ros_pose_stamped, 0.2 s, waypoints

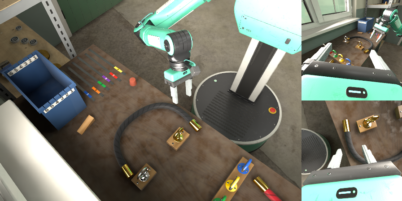R 519 -134 111, 25 31 -92, 95 -25 17, 58. L 483 275 275, 56 -81 -17, -82 -53 -20, 110. Camera 927 88 805, -39 -37 -84, -62 78 -6
right_pose: {position: {x: 0.5194, y: -0.1344, z: 0.1113}, orientation: {x: -0.766, y: -0.610, z: -0.198, w: 0.044}}
right_gripper: {position: 0.0575}
left_pose: {position: {x: 0.4832, y: 0.2755, z: 0.2747}, orientation: {x: 0.637, y: -0.421, z: 0.600, w: 0.239}}
left_gripper: {position: 0.1100}

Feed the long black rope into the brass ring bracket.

right_pose: {position: {x: 0.5239, y: -0.1202, z: 0.0927}, orientation: {x: -0.748, y: -0.639, z: -0.170, w: 0.049}}
left_pose: {position: {x: 0.4830, y: 0.2756, z: 0.2747}, orientation: {x: 0.636, y: -0.422, z: 0.600, w: 0.239}}
